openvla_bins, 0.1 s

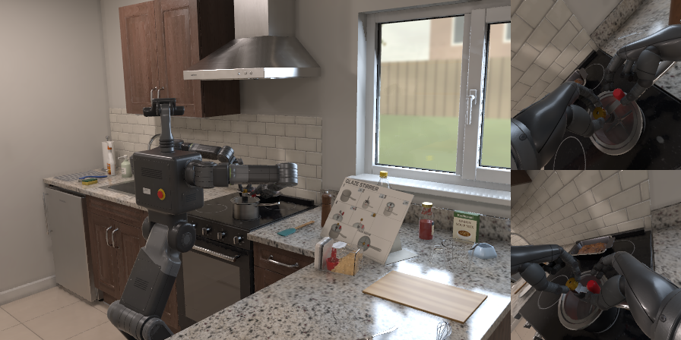R -2 117 2491, -70 38 61, 60 -17 78, 34, tips 15 22 124, 24 72 126, 7 72 125, -10 40 66, -21 39 60. L -57 101 2520, 1 98 19, -78 13 -61, 18, tips 16 -31 124, 24 -64 125, 6 -63 125, -10 -40 63, -21 -39 57. Base. Camera 744, -3 -98 -19

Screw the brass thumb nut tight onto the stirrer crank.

128 128 128 128 128 128 92 128 128 128 128 128 128 128 128 128 128 128 128 128 128 128 128 129 129 130 161 135 9 128 128 128 128 128 128 128 128 128 128 128 128 128 128 128 128 128 128
